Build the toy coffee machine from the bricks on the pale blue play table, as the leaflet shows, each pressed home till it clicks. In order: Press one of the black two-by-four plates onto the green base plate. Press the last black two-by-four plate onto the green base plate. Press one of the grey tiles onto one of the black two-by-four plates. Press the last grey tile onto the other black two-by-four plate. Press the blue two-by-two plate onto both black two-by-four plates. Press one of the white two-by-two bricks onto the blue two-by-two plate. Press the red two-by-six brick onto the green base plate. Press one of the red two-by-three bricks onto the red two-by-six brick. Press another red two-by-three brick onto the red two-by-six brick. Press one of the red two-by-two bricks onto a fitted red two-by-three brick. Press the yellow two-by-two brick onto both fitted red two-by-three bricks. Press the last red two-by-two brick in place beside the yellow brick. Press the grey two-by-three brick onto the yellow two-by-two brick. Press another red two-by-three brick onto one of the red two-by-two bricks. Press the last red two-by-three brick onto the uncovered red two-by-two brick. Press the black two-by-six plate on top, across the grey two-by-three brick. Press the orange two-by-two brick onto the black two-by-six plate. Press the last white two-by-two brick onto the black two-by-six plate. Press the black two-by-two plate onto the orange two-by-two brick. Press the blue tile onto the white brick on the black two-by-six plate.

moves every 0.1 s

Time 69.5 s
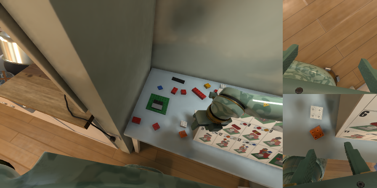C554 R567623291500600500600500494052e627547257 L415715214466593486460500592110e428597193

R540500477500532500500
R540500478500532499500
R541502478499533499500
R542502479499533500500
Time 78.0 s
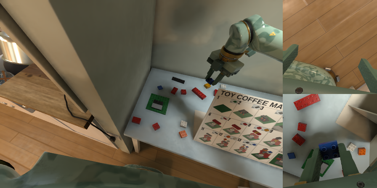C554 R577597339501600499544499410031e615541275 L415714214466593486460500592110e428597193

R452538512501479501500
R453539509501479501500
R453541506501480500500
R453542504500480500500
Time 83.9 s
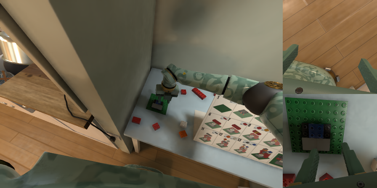C554 R533637336500600499600500500041e583562291 L414714214466593486460500592110e428597193

R522496476497470500500
R522498475497470500500
R523499475497470500500
R523501476497470499500
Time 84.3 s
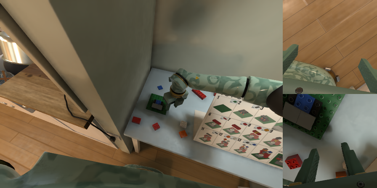C554 R542636325502600496591500542041e594557287 L415714214466593486460500592110e428597193

R523501476498470499500
R522502476498470499500
R523503476498471499500
R523505477498471499500
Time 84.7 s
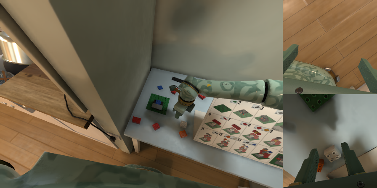C554 R552638316506600496564500577041e603553283 L415714214466593486460500592110e428597193

R522508477498472498500
R517511482499477498500
R512515487499483499500
R506518493499491500500
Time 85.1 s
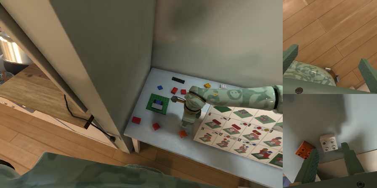C554 R558643309509600496538500593041e608552280 L415714214466593486460500592110e428597193

R503519497
R500512500
hold
hold
R500499500
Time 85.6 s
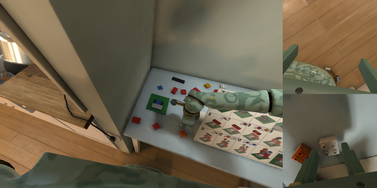C554 R559647309509600496537500593041e607555279 L415714214466593486460500592110e428597193

hold
R502500498
R503501497
R502505497
R501510499
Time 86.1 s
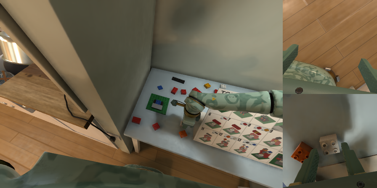C554 R559648308509600496537500593041e608556279 L414714214466593486460500592110e428597193

R500511500
R500509500
R500506500
hold
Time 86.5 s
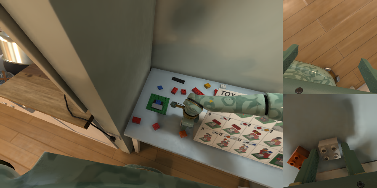C554 R560652308509600496537500593041e607558279 L415714214466593486460500592110e428597193

hold
R499500499500499500492
hold
R500500500500500500492
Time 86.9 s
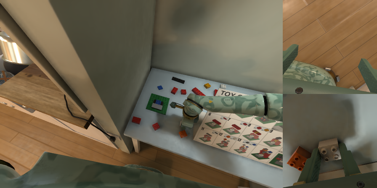C554 R559652308509600496537500593033e607558279 L415714214466593486460500592110e428597193

hold
hold
hold
R500493499500500500492
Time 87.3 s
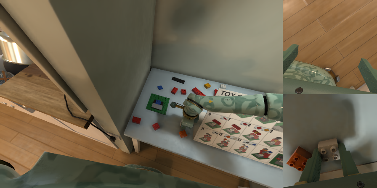C554 R559652308509600496537500593031e607558279 L415714214466593486460500592110e428597193

R499486500
R497481504
R492479509
R480482521
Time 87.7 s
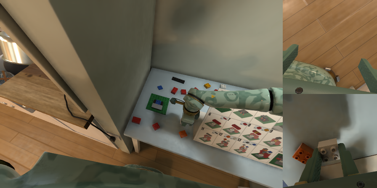C554 R557644310509600496537500593030e607554280 L414714214466593486460499592110e428597193

R468487533500499499500
R462494539
R461499541501499500500
R461501541
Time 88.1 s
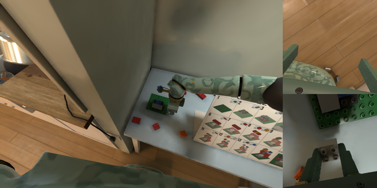C554 R542642327510599496536500593030e591555290 L415714214466593486460500592110e428597193

R462500540501499500500
R466498536501499500500
R472497531
R480501523
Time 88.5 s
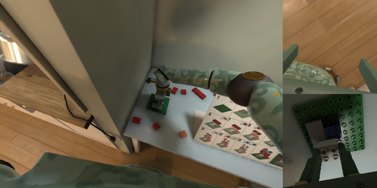C554 R528642341509599496535500594030e571557295 L415714214466593486460500592110e428597193

R488506515
R494506507
hold
hold
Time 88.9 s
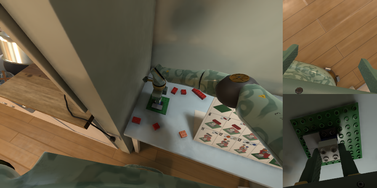C554 R526644344509600497535500594030e564559296 L415714214466593486460500592110e428597193

hold
hold
R503502500500499500500
R504504500
R503506500
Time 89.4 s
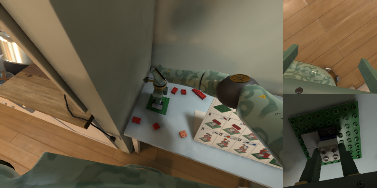C554 R527644344509600497534500594030e564560295 L415714214466593486460500592110e428597193

R501505500
R500504500
R500503500
R500504499
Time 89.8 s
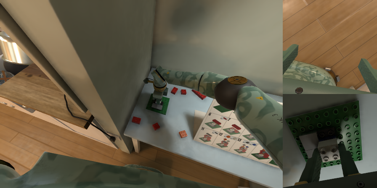C554 R527646344509600497534500594030e563561295 L415714214466593486460500592110e428597193

R500504500
R500505500
R501507500
R501508500
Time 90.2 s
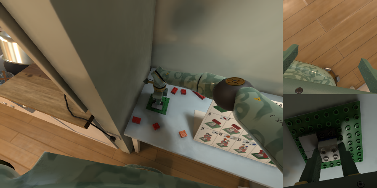C554 R527648344509599497534500594031e563562295 L415715214466593486460499592110e428597193

R501508499
hold
hold
R500504499
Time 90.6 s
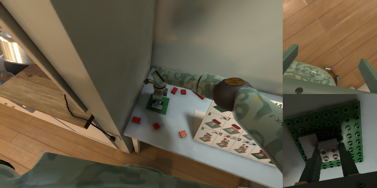C554 R527648344509600497534500594030e563562295 L415715215466593486460499592110e428597193

R500500499
hold
R501499500500500500510
R501499500500500500508
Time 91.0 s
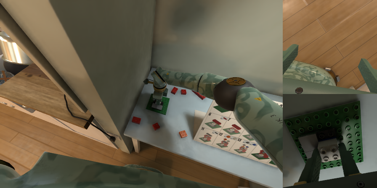C554 R527648344509600497534500594041e563562295 L415714214466593486460500592110e428597193

hold
hold
R500498500
R500488500
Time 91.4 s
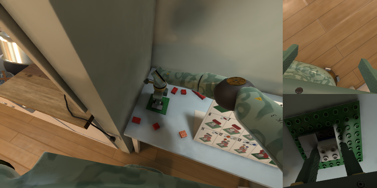C554 R527647344509600497534500594038e563562295 L415714214466593486460500592110e428597193

R500476499500500500540
R504468497500500500540
R510463494500500500540
R518459490500499501531
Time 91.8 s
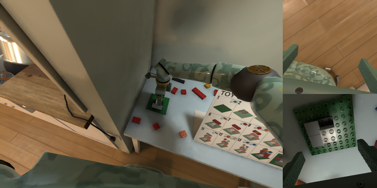C554 R530633342509600498534499594108e571553296 L415714214466593486460500592110e428597193

R524455487e541471495
R529454484499499501500
R531455482499499501500
R532457481499499501500
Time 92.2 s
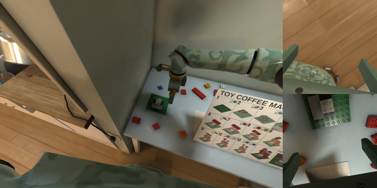C554 R542615335508600498532499595110e589541293 L415715214466593486460500592110e428597193

R533456481
R533458481499499501500
R533458481
R535458480500499501500
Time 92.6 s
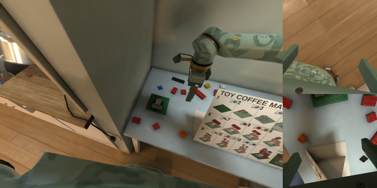C554 R556597328507600498531499595110e604529284 L415715214466593486460500592110e428597193

R535459480500498501500
R535460480
R535462480499499501500
R532472481499499501500
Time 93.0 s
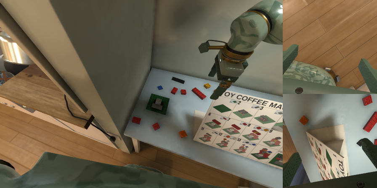C554 R570581319505600499529499596110e617520270 L415715214466593486460500592110e428597193

R527484485
R516492491
hold
hold
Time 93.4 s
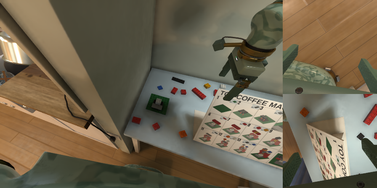C554 R576578316505600499528500596110e622518263 L415715214466593486460500592110e428597193

R500500500
hold
hold
hold
R501500499
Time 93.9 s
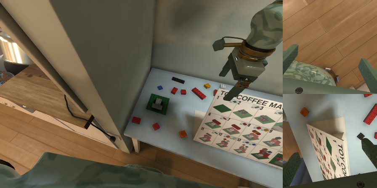C554 R576578316505600499528500596110e622518263 L415715214466593486460500592110e428597193

hold
hold
hold
B500500501
B499497506
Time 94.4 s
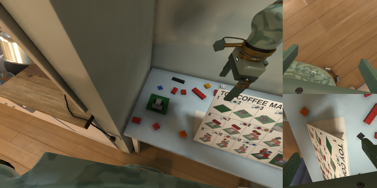C554 R576578316505600499528500596110e622518263 L415715214466593486460500592110e428597193

B499491516
B498484528
B498478539
R501500500 B498473549
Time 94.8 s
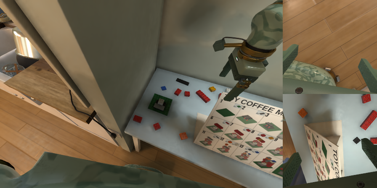C554 R576578316505600499528500596110e621518261 L415715214467593486460500592110e426597195

B498467559
B497462567
B497459574
B497457577
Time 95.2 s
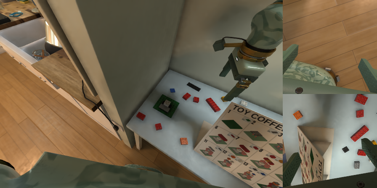C554 R576578316505600499528500596110e621518261 L414715215466593486460499592110e425597196

B497455581
B497454582
B498455579
B498456576
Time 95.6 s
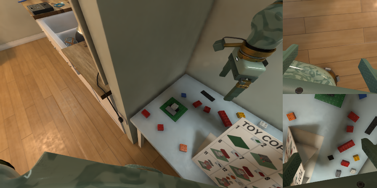C554 R576578316505600499528500596110e621518261 L415715215466593486460499592110e425597196

B497459572
B497463567
B497467560
B498472550
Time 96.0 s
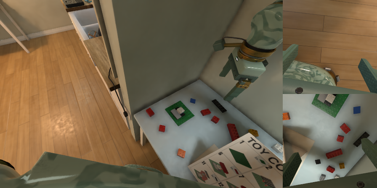C554 R576578316505600499528500596110e621518262 L414715215466593486460499592110e426597195

B498477540
B498483530
B499491517
hold
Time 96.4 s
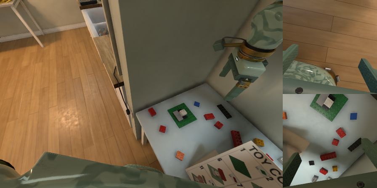C554 R576578316505600499528500596110e621518263 L414715215466593486460499592110e428597193

hold
hold
hold
hold
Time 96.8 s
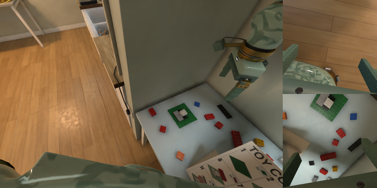C554 R576578316505600499528500596110e622518263 L414715215466593486460499592110e428597193

hold
R509500494
R520502488500499501500
R530516482
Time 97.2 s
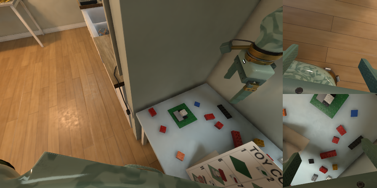C554 R581579313504600499527500596110e624519259 L415715214466593486460500592110e428597193

R534532479500499501500
R535543479
R535545480501499501500
R534545479
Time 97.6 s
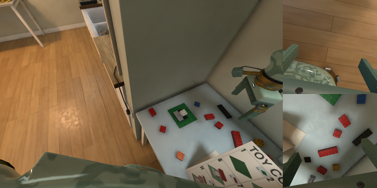C554 R596597304502600499526500597110e632528246 L415715214466593486460500592110e428597193

R534545479500499500500
R532545480500499500500
R532546480500499501500
R532546480
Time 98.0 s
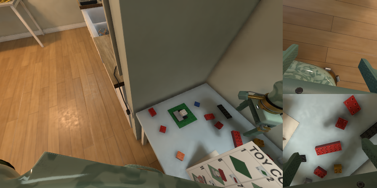C554 R610617296501600499525500597110e636536235 L415715214466593486460500592110e428597193

R532546480500499501500
R531546482
R529547483501499500500
R523542486501499500500
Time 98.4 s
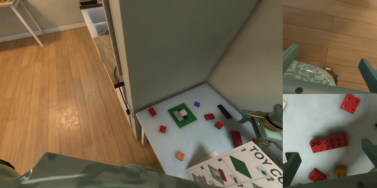C554 R622637288500600500524500597110e636541230 L415715214466593486460500592110e428597193

R515534490e499506506
R507527495
R502521499
R500512500
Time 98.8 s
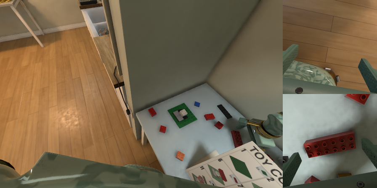C554 R625647286500600500523500597110e635544233 L414715214466593486460500592110e428597193

R500504500
R500500500
hold
R500500500
R500505499
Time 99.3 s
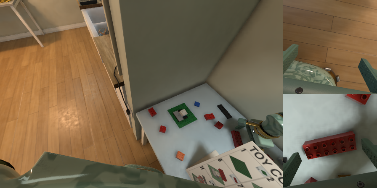C554 R625648287500600500523500597110e635544234 L415715214466593486460500592110e428597193

R499510499
R499511499
R499508500
R500505500
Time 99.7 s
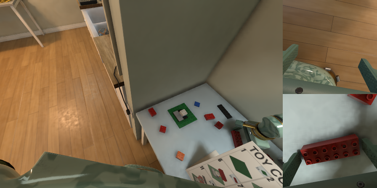C554 R625652286500600500523500597110e635546236 L415715214466593486460500592110e428597193

R500502500
R500501500
hold
hold
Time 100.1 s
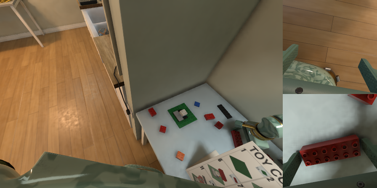C554 R625653286500600500523500597110e635546236 L415715214466593486460500592110e428597193

R500499500500500500492
hold
R500500500500500500492
R500500500500500500492
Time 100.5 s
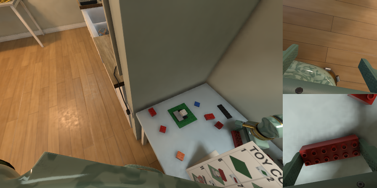C554 R625653286500600500523500597095e635546236 L415715214466593486460500592110e428597193

R500500500500500500492
hold
hold
R500499500500500500492
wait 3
R499494499
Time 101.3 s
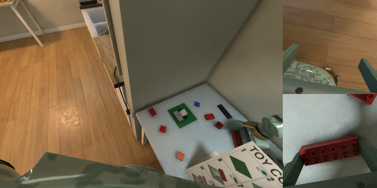C554 R625653286500600500523500597094e635546236 L415715214466593486460500592110e428597193

R498486501500499500500
R491478506500497500500
R481473514500494500500
R467476524500489500500
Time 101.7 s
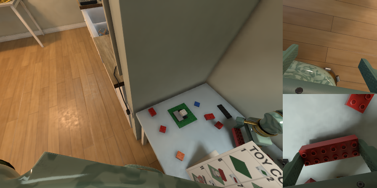C554 R621645289500600500519500598094e635544235 L414715214466593486460499592110e428597193

R456483532500485500500
R451490535499484500500
R450494536500484501500
R450496536500484501500
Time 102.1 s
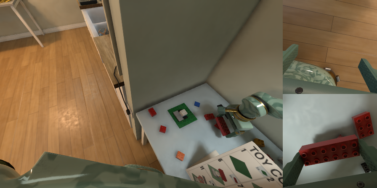C554 R602639303500600500497500600094e631544250 L415715214466593486460500592110e428597193

R450497535500483500500
R449496536500483500500
R451496535501484501500
R456497531501485501500
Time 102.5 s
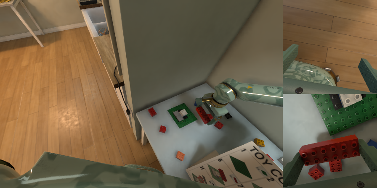C554 R581638318500600499473501596094e619545269 L415715214466593486460500592110e428597193

R463500526501487500500
R473504519500491500500
R483508512500495500500
R492506506501497500500
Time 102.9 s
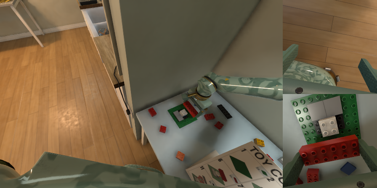C554 R569640326500600499459501591094e609548279 L415715214466593486460500592110e428597193

hold
hold
hold
hold
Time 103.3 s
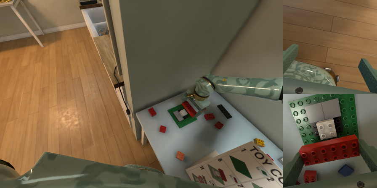C554 R568640327500600500458500591094e609548280 L415715214466593486460500592110e428597193

R500502501500500500490
R501505502
R501508502
R500510501
